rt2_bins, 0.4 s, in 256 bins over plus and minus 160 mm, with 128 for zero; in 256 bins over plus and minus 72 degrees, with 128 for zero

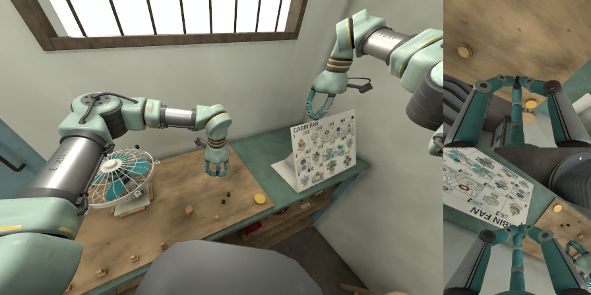R 640 -264 335, 0 0 -100, -50 86 0, 0, tips 0 -7 146, 7 5 147, -6 5 147. L 494 78 135, 1 0 -100, 100 5 1, 9, tips 0 13 146, 11 -6 145, -10 -6 145. Base. Camera 112 11 592, 76 10 -64, 13 -99 0

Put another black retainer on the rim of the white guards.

0 128 128 128 128 128 128 255 128 128 128 128 128 128 128 128 128 123 192 163 128 128 87 255 128 128 128 128 128 128 128 128 128 128 128 128
